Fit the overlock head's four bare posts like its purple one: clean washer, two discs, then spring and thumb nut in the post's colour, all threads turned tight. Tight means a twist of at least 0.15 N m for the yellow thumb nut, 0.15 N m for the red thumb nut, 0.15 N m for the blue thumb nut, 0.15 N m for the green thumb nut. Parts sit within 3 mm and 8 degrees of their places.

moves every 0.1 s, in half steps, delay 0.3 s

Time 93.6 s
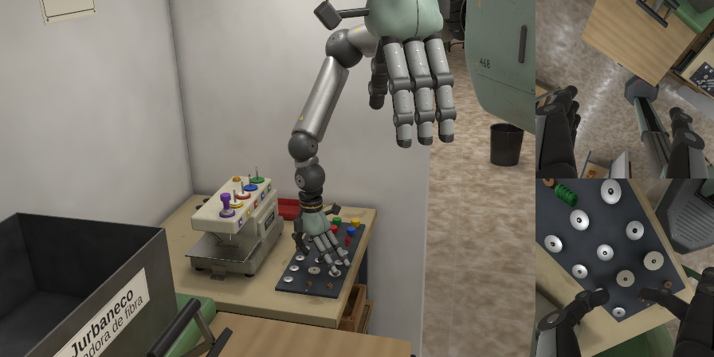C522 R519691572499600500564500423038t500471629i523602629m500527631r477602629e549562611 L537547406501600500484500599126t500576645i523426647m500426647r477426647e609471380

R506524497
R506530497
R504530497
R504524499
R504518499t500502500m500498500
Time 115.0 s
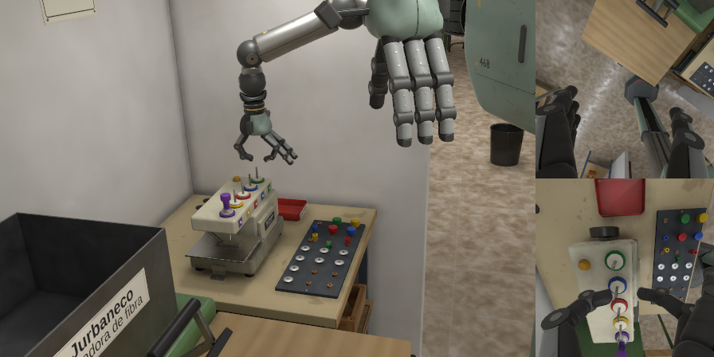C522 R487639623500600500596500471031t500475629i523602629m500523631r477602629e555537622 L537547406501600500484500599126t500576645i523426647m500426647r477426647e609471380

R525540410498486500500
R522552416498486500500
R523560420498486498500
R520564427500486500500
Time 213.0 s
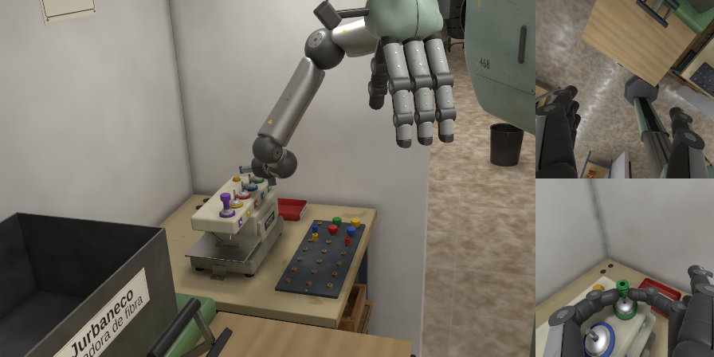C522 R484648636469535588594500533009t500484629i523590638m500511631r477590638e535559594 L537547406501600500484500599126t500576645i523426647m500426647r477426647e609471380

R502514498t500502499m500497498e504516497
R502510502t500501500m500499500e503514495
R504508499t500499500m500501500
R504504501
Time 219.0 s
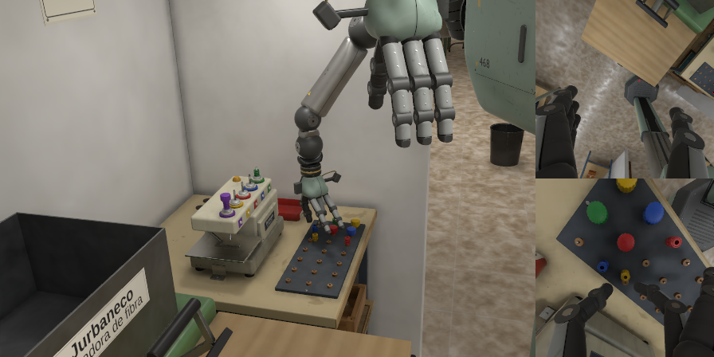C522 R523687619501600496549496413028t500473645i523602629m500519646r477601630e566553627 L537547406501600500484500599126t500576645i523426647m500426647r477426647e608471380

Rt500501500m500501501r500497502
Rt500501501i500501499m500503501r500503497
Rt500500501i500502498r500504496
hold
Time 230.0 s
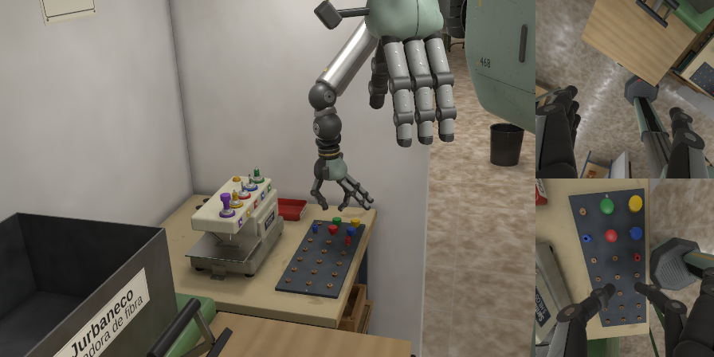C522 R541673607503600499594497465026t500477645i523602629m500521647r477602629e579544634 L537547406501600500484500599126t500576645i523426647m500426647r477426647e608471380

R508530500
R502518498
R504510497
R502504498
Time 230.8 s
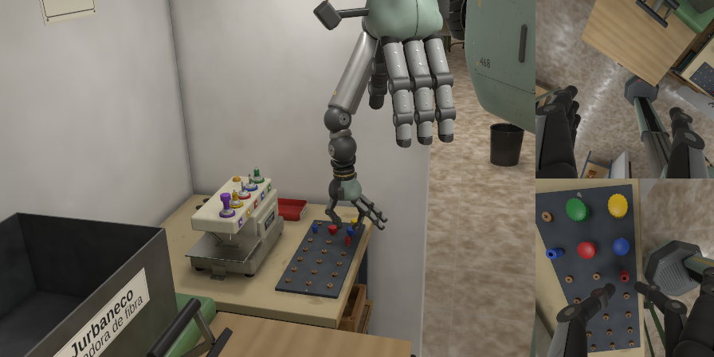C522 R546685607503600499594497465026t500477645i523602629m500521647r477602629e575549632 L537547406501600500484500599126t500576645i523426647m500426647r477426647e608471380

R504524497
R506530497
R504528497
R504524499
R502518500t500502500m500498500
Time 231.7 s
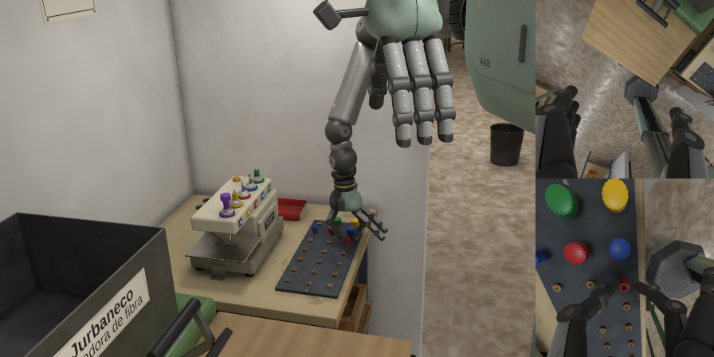C522 R546694607503600499594497465025t500478645i523602629m500521647r477602629e570555628 L537547406501600500484500599126t500576645i523426647m500426647r477426647e608471380

Rt500505500m500495500
Rt500501500m500499500
Rt500503498i500499501m500493497r500499501
Rt500507497i500494505m500487494r500494505
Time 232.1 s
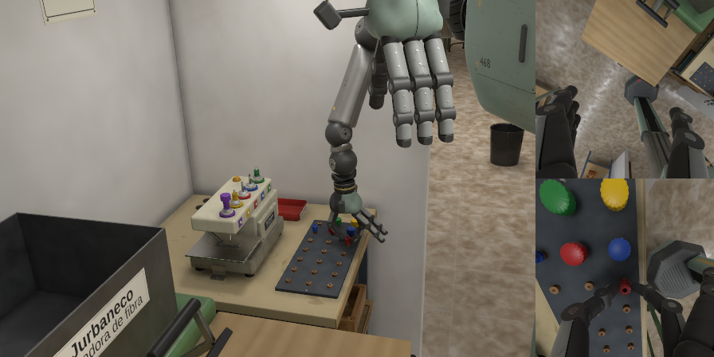C522 R546695607503600499594497465015t500483645i523602629m500515647r477602629e570555628 L537547406501600500484500599126t500576645i523426647m500426647r477426647e608471380

R502498500t500510495m500483492
R502494500t500510496i500494505r500494505
R502490500t500510496i500494505m500485494r500494505
R502484500i500494505r500493505
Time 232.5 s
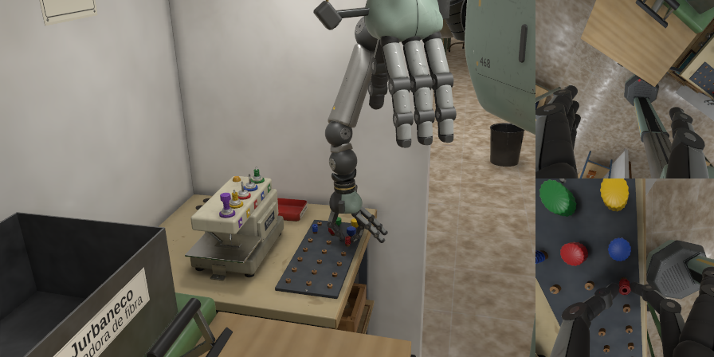C522 R546695607503600499594497465012t500484645i523600631m500514646r477600632e570555628 L537547406501600500484500599126t500576645i523426647m500426647r477426647e608471380

R502478498i500493505r500493505
R500468498i500493504r500493504
R496456501i500496503r500493504
R480440500i500495503r500494504
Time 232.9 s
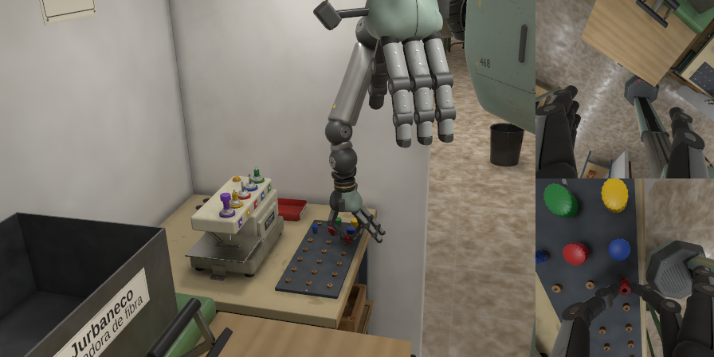C522 R546693607503600499594497465011t500484644i523593637m500514646r477592638e572553630 L537547406501600500484500599126t500576645i523426647m500426647r477426647e608471380

R459426500i500495503r500493504
R441424499i500498501
R431430501i500498501r500498501
R427430500i500498501r500499500
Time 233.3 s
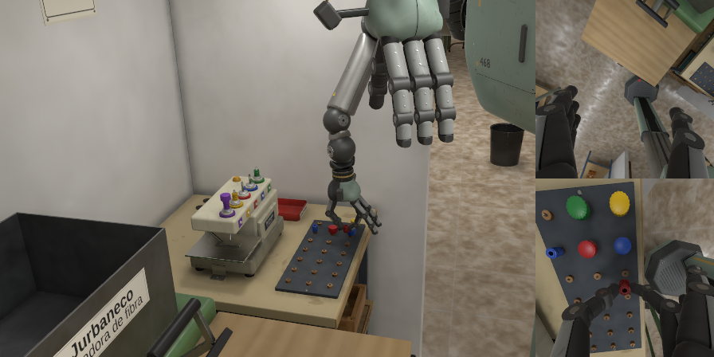C522 R543682607503600499594497465011t500484644i523587641m500514646r477585642e576547633 L537547406501600500484500599126t500576645i523426647m500426647r477426647e608471380

R427430500
R429432500
R431432499i500498501r500497501
R431432501
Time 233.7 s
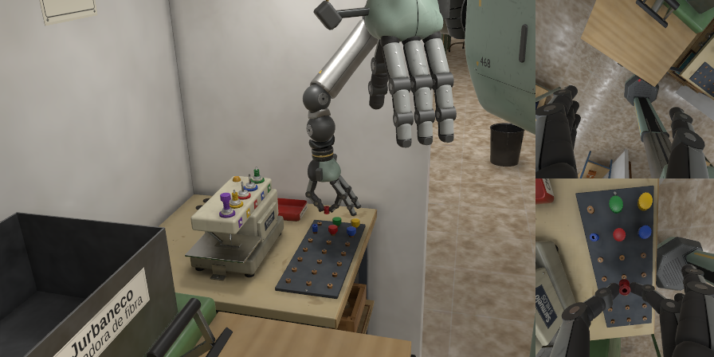C522 R528666607503600498594497465011t500484644i523584643m500514646r477581644e574544632 L537547406501600500484500599126t500576645i523426647m500426647r477426647e608471380

R429432500
R427432500
R424436498
R420446499
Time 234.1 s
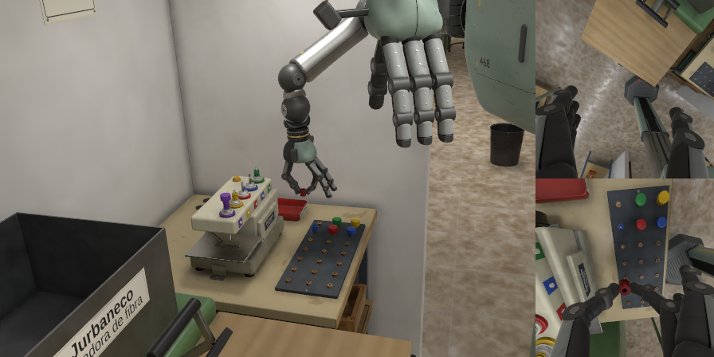C522 R512652608503600498593497465011t500484644i523582644m500513646r477578645e568542630 L537547406501600500484500599126t500576645i523426647m500426647r477426647e608471380

R414454500e432486454
R412468499e421486442
R410480499e417488431
R431492499e431494438
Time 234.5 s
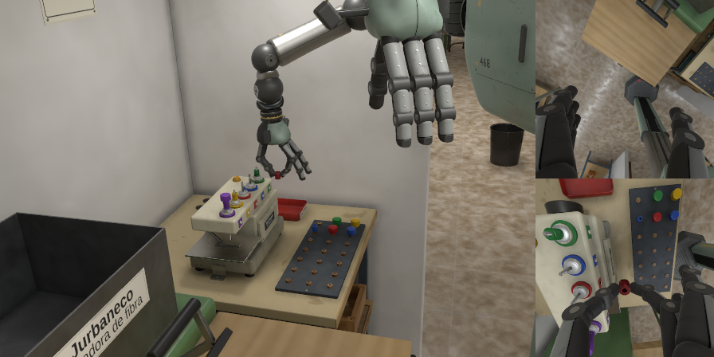C522 R494639608503600498594496465011t500484644i523582644m500513646r477578645e556539622 L537547406501600500484500599126t500576645i523426647m500426647r477426647e608471380

R455496499
R476496501
R490498502
R498500502
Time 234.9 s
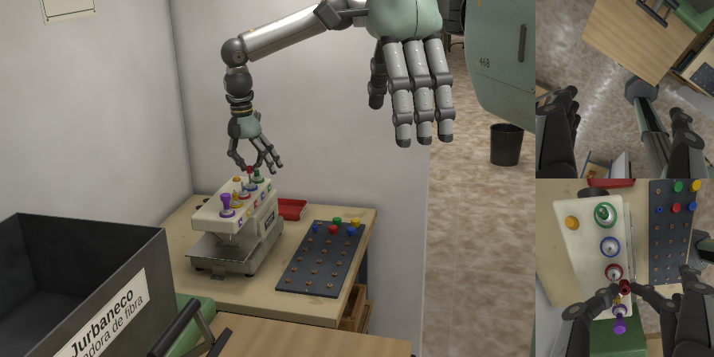C522 R477636608504600498594496465011t500484644i523582644m500513646r477578645e543538610 L537548406501600500484500599126t500576645i523426647m500426647r477426647e609472380

hold
R502498498
hold
hold
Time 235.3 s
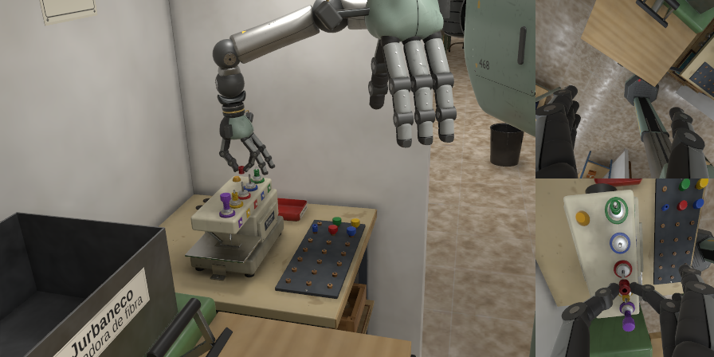C522 R474636609503600498594496465011t500484644i523582644m500513646r477578645e541538608 L537547406501600500484500599126t500576645i523426647m500426647r477426647e609472380

hold
hold
hold
hold
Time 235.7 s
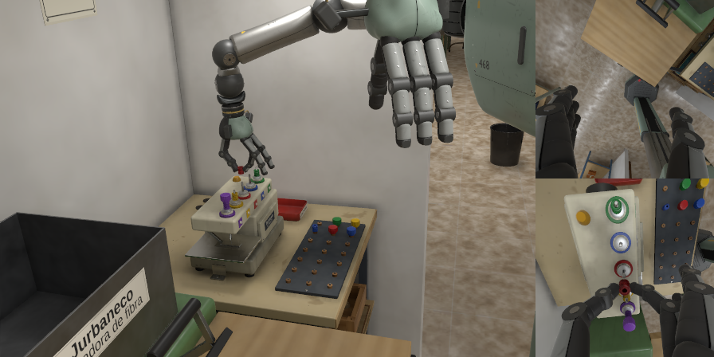C522 R474636608503600498594497465011t500484644i523582644m500513646r477578645e541538608 L537547406501600500484500599126t500576645i523426647m500426647r477426647e609472380

R504512497
R504526497
R504526497
R502516498
R502510500
R504508499
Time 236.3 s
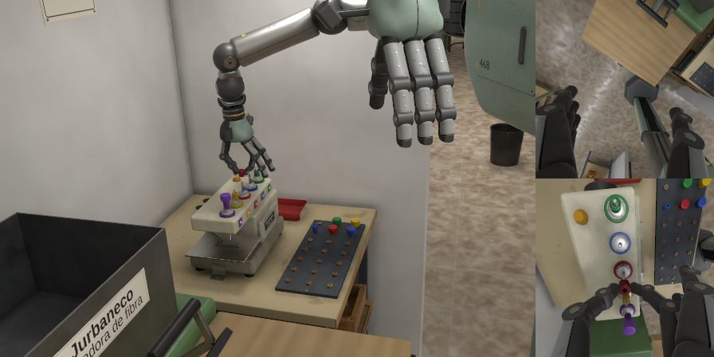C522 R474640608503600498594496465011t500484644i523582644m500513646r477578645e540540607 L537547406501600500484500599126t500576645i523426647m500426647r477426647e609472380

R504510497
R504512497
R504514499
R504514499
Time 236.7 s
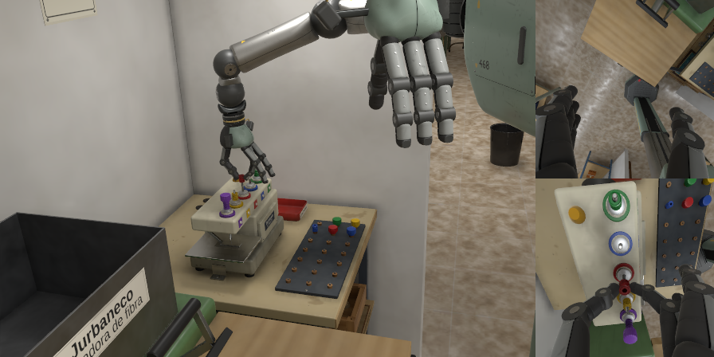C522 R474642608503600498594496465011t500484644i523582644m500513646r477578645e540542606 L537547406501600500484500599126t500576645i523426647m500426647r477426647e609472380

R504514497
R502512498t500508497i500499500m500489496
R502508500t500503499m500496499
R504506499t500499500i500501500m500501500
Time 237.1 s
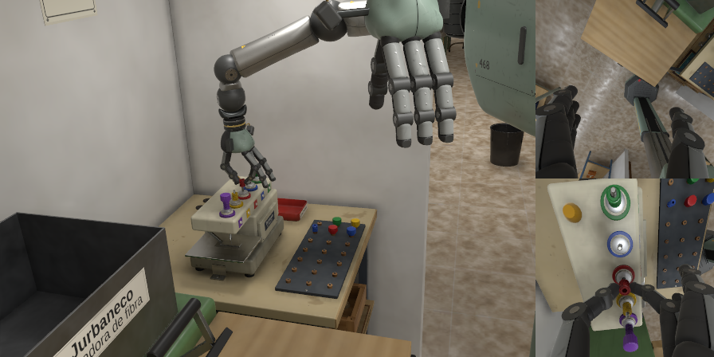C522 R474646608503600498594496465011t500484644i523582644m500513646r477578645e539544606 L537547406501600500484500599126t500576645i523426647m500426647r477426647e609472380

R504504499i500501500
Rt500499500
R504500499t500499500m500500499
Rt500497500m500502500
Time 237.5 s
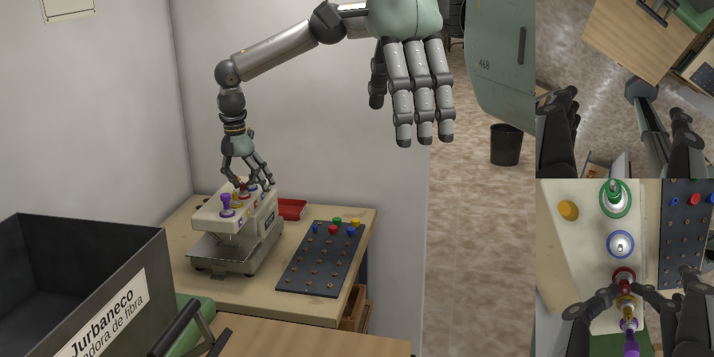C522 R474648608503600498594497465014t500483644i523582644m500515647r477578645e539545605 L537547406501600500484500599126t500576645i523426647m500426647r477426647e609472380

Rt500495500m500504500
hold
Rt500497500i500509494m500503500r500511494
R502490500i500511493m500502500r500514492
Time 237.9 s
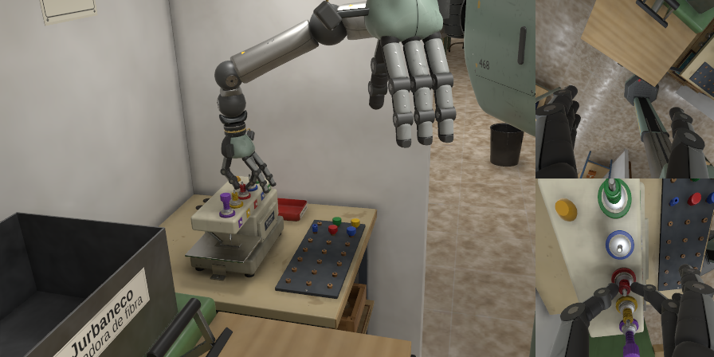C522 R474649608503600498594497465017t500481644i523582644m500516646r477578645e539545605 L537547406501600500484500599126t500576645i523426647m500426647r477426647e609472380

R502474500i500512492r500514492
R506456501i500513491m500501500r500513492
R515438503i500511492r500510493
R535440512500502500500r500509493
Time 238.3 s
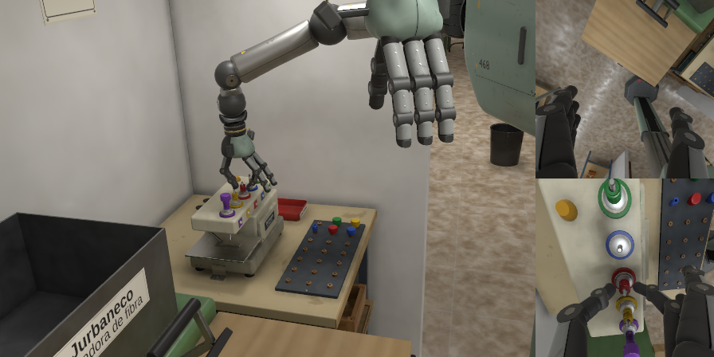C522 R474648608503600498594497465024t500478645i523589639m500520646r477588640e539544605 L537547406501600500484500599126t500576645i523426647m500426647r477426647e609472380

R566462526500510500500
R590492535500516500500i500502498
R597514540500518500500r500504496
R591532537500516500500e567506550
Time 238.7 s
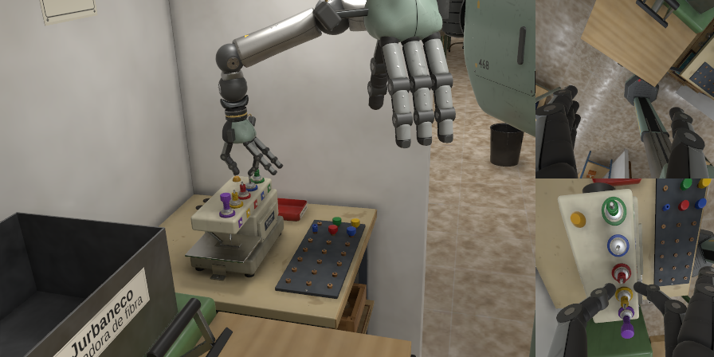C522 R479636610503600498593497463025t500478645i523601631m500520646r477599633e548538615 L537547405501600500484500599126t500576645i523426647m500426647r477426647e609472380

R584550533500516498500e556508534
R575564528500518498500r500504496
R566574526500518500500r500504496
R561578523500516500500
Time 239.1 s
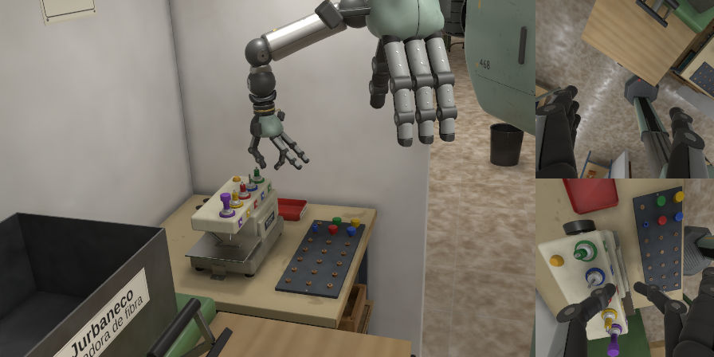C522 R499641619502600498588497452025t500478645i523602629m500521646r477600632e564539628 L537547406500600500484500599126t500576645i523426647m500426647r477426647e608471380

R561580523498516500500
R559582521498516502500
R557584521500518502500
R546580517500518500500
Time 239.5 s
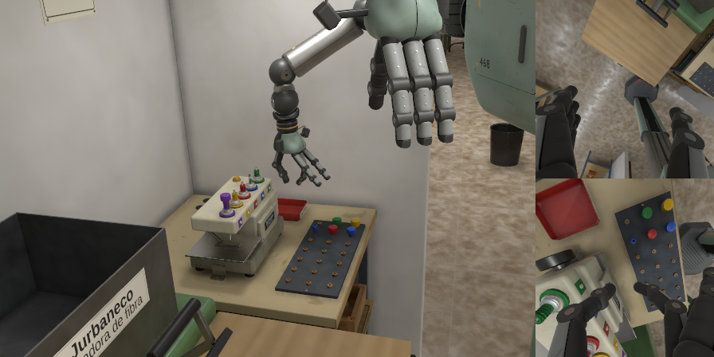C522 R513658624503600498580496441025t500478645i523602629m500521646r477600632e571544631 L537547406501600500484500599126t500576645i523426647m500426647r477426647e608471380

R531570510500516500500
R517556505500516500500
R508538500500518500500
R504522497500514502500e484510491
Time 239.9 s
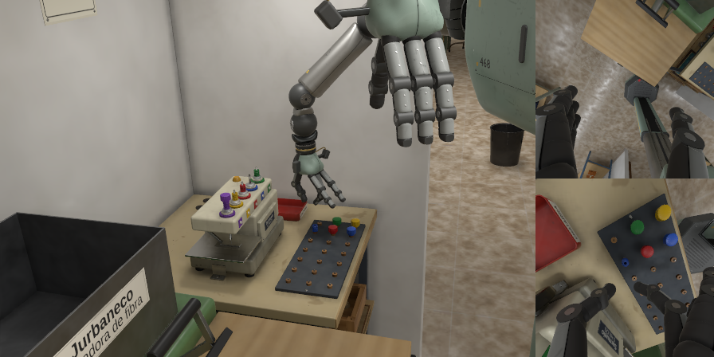C522 R523676629503600497572496431025t500478645i523602629m500521646r477600632e571549630 L537547406500600500484500599126t500576645i523426647m500426647r477426647e608471380

R504512497
R502504498
R502500500500500500500
hold
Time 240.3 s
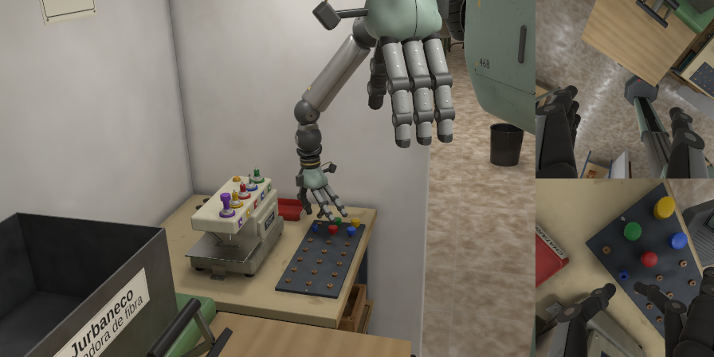C522 R524685629502600497564496423025t500478645i523602629m500521646r477600632e568552628 L537547406501600500484500599126t500576645i523426647m500426647r477426647e608472380

R502498498
hold
R502502498
R502514498
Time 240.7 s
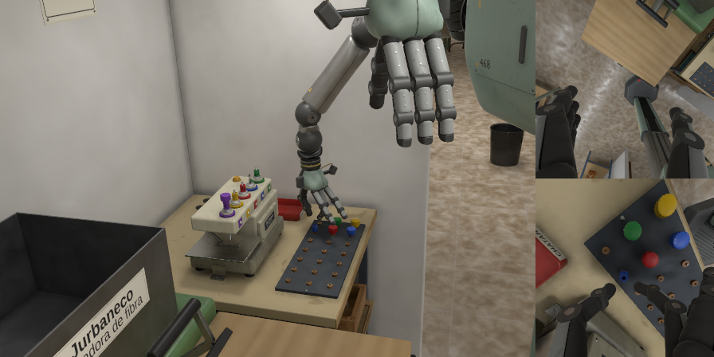C522 R524685629502600497564496423025t500478645i523602629m500521646r477600632e568553628 L537547406501600500484500599126t500576645i523426647m500426647r477426647e608471380

R504524499
R504528499
R502526498
R504522497
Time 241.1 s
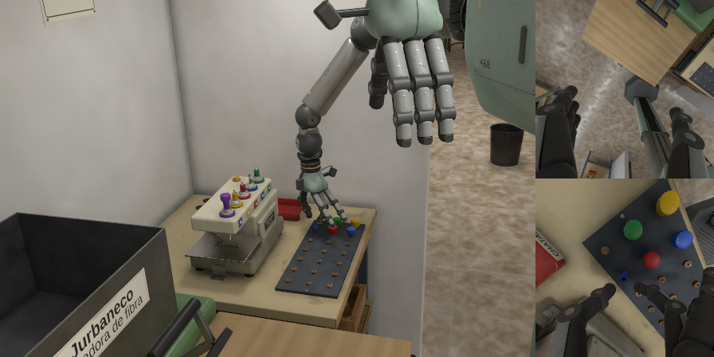C522 R525689629502600497564496423025t500478645i523602629m500521646r477600632e566555627 L537547406501600500484500599126t500576645i523426647m500426647r477426647e608471380

R502514498t500502500m500497500r500503497
R502508500t500504500m500495500
R502504500
Rt500504500m500495500
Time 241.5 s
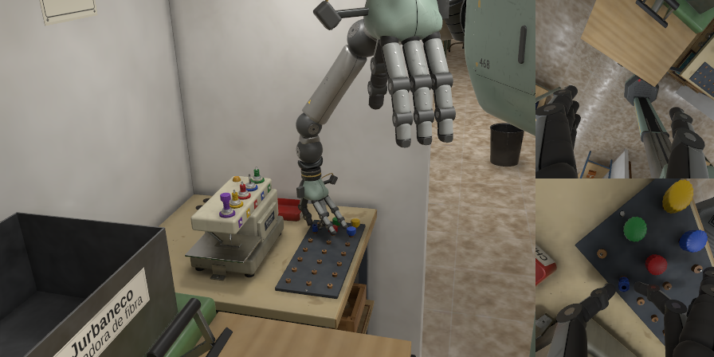C522 R525694629502600497564496423024t500478645i523602629m500520646r477600632e564558624 L537547406501600500484500599126t500576645i523426647m500426647r477426647e608471380

R502498498t500504500m500495500
Rt500504500m500495500
Rt500504500m500495500
Rt500502499i500499501m500495498r500503497
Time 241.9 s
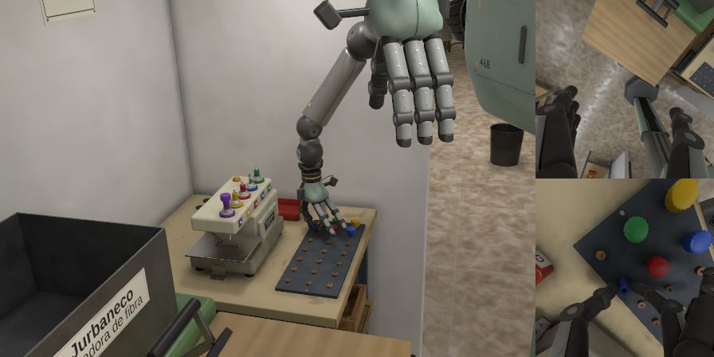C522 R525695629502600497564496423015t500482645i523602629m500515647r477599632e564559624 L537547406501600500484500599126t500576645i523426647m500426647r477426647e608471380

Rt500506497i500495505m500489495r500501500
R502496500t500509496i500494505m500484492r500497502
R502492500i500494505r500494504
R502488500t500510496i500494505r500494505
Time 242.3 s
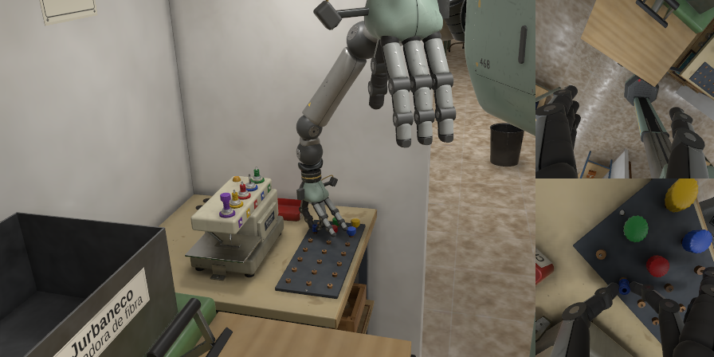C522 R524695629502600497564496423012t500483645i523601630m500513647r477599633e564559624 L537547406501600500484500599126t500576645i523426647m500426647r477426647e608471380

R502482498i500494505m500486494r500493505
R502472498500498500500i500493505r500493504
R502462500500490500500r500494504
R496446499500484500500r500494504
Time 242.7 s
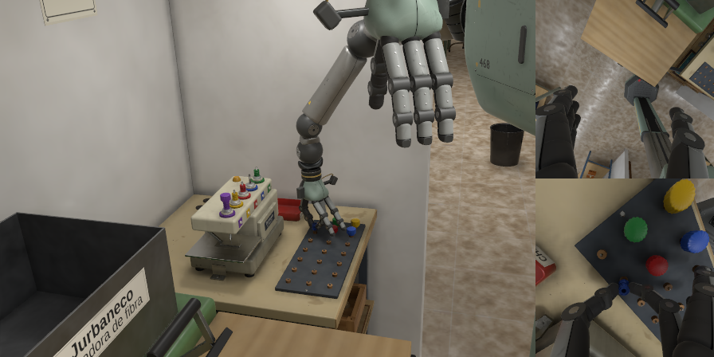C522 R524693629502600497564496423010t500484644i523595636m500512646r477593637e565557625 L537547406501600500484500599126t500576645i523426647m500426647r477426647e608471380

R483426497500484500500i500496502r500493504
R470410494500484500500i500496502r500496502
R462402491500482500500i500496503
R453400491500482500500i500495503r500498501
